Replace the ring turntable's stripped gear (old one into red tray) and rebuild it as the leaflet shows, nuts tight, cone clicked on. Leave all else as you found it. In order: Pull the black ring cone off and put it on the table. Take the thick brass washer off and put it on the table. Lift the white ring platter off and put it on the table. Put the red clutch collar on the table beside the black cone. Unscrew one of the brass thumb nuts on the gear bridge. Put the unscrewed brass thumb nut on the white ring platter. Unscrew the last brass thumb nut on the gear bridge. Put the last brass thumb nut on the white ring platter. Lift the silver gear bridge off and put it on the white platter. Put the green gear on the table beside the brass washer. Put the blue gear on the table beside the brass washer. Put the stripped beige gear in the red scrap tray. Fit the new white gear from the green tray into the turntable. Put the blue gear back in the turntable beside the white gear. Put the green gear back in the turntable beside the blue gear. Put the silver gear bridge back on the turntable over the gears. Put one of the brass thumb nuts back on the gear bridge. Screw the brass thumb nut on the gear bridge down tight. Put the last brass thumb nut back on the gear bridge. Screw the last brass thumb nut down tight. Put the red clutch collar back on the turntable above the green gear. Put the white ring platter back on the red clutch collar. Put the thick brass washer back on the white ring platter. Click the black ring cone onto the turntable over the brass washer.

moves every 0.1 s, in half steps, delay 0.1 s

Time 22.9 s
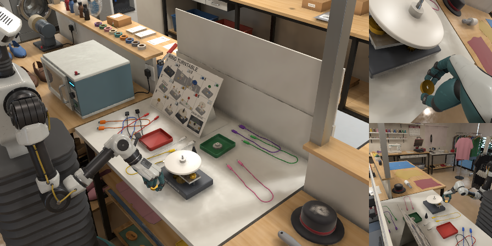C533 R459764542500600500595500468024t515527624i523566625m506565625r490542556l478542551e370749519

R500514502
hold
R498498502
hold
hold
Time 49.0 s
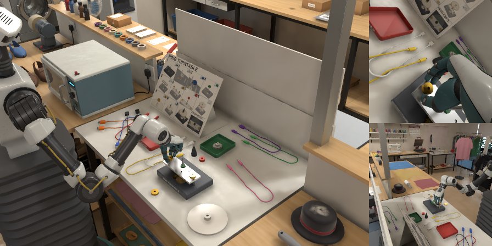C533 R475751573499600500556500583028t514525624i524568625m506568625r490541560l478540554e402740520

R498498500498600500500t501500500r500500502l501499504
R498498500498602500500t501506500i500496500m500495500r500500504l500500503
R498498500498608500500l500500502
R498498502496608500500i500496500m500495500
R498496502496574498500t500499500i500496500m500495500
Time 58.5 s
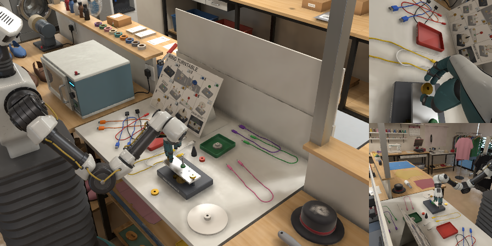C533 R475751573499600499489501599028t515524624i524567625m506568625r490540557l478541552e416731520

R496496504500616498500t500501500m500501500l501498503
R496496504500610498500r500501505l501499505
R498496504500604498500r500500504
R500498502498602498500i499500500l500500503
R500498502498602498500r500500502
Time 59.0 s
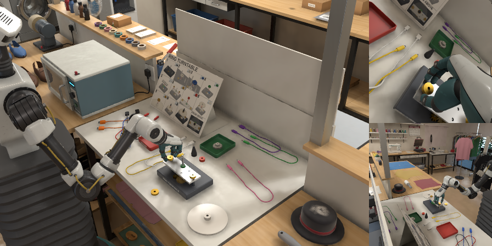C533 R475750573499600501576500565029t515525624i524569625m506569625r490541562l479540557e399742524

R498498500498602500500t500505500i500495500m500496501r500500504l500500502
R498498500498606500500l500500502
R498496502496608500500t500505500i500495500m500495500
R498496504496574500500t500500499i500495500m500494500
Rt500499500i500495500m500499500
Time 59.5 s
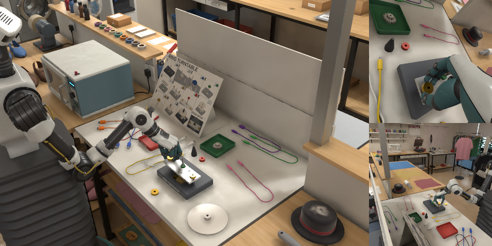C533 R476750573500600501597500476020t515529625i524563625m507565626r490540566l478539560e387743556

R496498500498506500500i500495500
Ri500498500m500497499
Rt501506499i499497499m500494498r500500499
R496498502500480500500t501511497i498495498m499492497r500500497l501500497
R496498502500438500500t501515496i498493497m499490496
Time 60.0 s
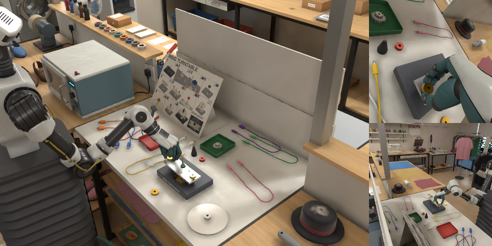C533 R476750573500600500597500475019t515529624i524561626m507564626r490540566l478539559e387743557

R496496500500404500500t501513496r500500497
R496496500500392500500m500492497r500500497l501500498
R496496500500394500500t499512496i499493498l500500498
R496496502500398500500r500500497l500500498
R496496502502398500500r500500497l500500498
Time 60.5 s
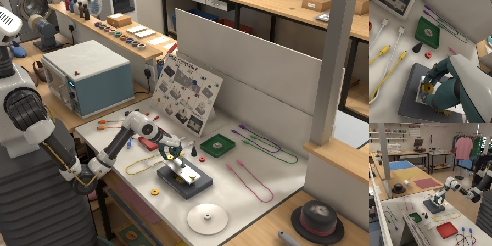C533 R476751573500600499584500554017t517530624i524560625m506562625r490540561l479539555e393745535

R498494502502394502500
R498494500502392502500t498513496i499494498r500501497l500501498
R498496500502386500500
R498496500502382500500
R500494500502398500500t499507499i499497499m500496499
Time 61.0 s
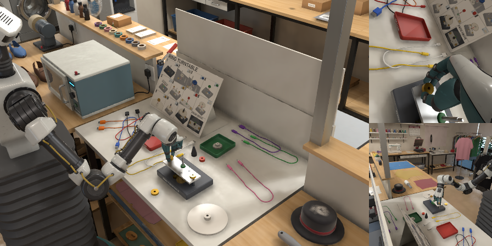C533 R475751573500600499504501600017t516529624i524560625m506562625r491541557l479540552e410735517

R500494502502430500500t500501500i500499500m500499500r500499501l500499501
R500494502502468500500t500498500i500502500m500502500
R500496502500500500500t499496500i500504500m500504500
R498496500500534500500i500504500m500505500
R498496500500576500500t499497500i500503500
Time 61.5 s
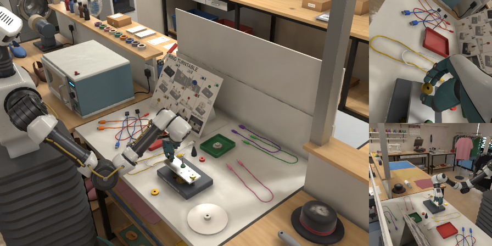C533 R476750573500600500468500595023t517526624i524563625m506565626r491540558l478539553e418729523

R496498500500606500500t499500500i500505500m500503500r500500502l501500502
R496496502500616498500l501500503
R496496504500612498500r499501504l500500503
R498496504500606498500r499500504l500500503
R498498504500602498500r500500504l500500503
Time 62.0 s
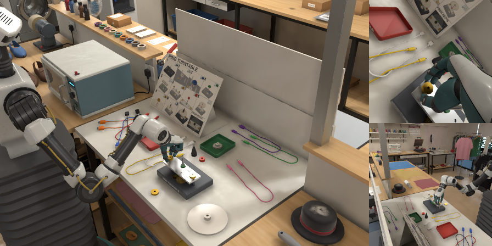C533 R475750573500600500556500583029t516525624i524568625m506569626r490540561l479539556e404739518

R498498502498602500500r500500502
R498498502498602500500r500500502l500500502
R498498502498604500500t500505500i500495500m500494500r500500502
R498498502496606500500
R498498502496590500500i500495500m500494500
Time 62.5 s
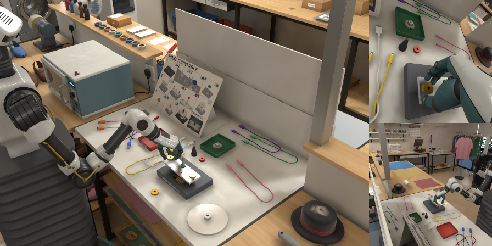C533 R476750573500600502600500505024t515527624i524566625m506566626r490540566l478539560e389745545

R498496504496550500500t500499500i500495500m500494500
Ri500495500m500499499
hold
Rt500507499i499499499m500496498r500500499
R496498502500500500500t501512497i499497498m500493498r500500497l501500497
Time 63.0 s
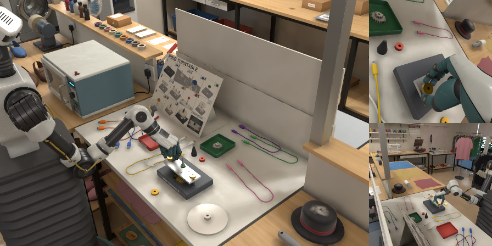C533 R476750573500600500596500474021t515526624i524561626m506564625r490540566l478539560e387743557

R496498502t500511498m500494499
R496498502500480500500i499495499m500494498r500500497
R496498500500438500500m499493498r500500497l501500497
R498498500500404500500t500510497
R498496500500394500500t501512497i499495498m499492497r500500497
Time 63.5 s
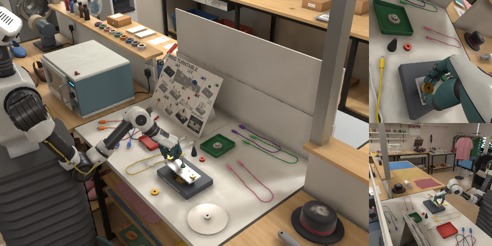C533 R476750573500600500600500501018t515529624i524561626m506563626r490540561l479539556e387744553

R496496500500398500500t500514496i499494498r500500497l500500498
R496498502500398502500t500515496m500493497l500500498
R498496502502398502500r500501498l500500498
R498496502502398502500t499514496l500501498
R498496500502392500500r499501499
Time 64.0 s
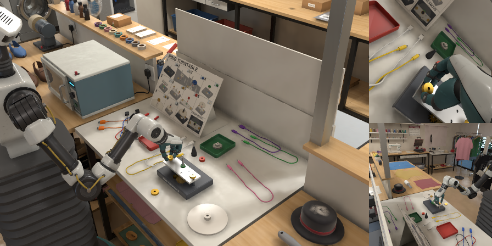C533 R475750573500600499552501585017t516529624i523561625m506562626r491541558l479540552e403740520

R498496500502386500500
R500496500502384502500r499501499l500501499
R500496502502398502500t499508498i500497499m500496499r500501499
R500496502502432502500t500501500i500499500m500499500r501500500l500499500
R500496502502470500500t500498500i500502500m500502500l500499501
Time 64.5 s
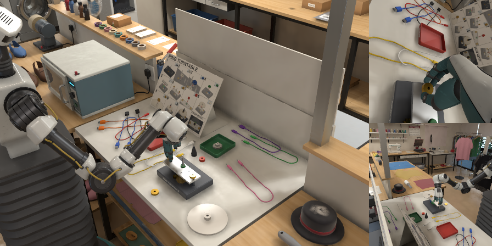C533 R475750573500600500471500596018t516528625i524561625m506562626r490542557l478541551e416731521

R500496502500500500500t500497500i500504500m500504500r500499501
R498498502500534500500t499496500i500507500m500507500r500499502l501500502
R498498502500576500500t498496500r499500504l500500502
R496498500500606500500t499498500r500500503l501499505
R496496500500616498500t499501500r499501504l500499503
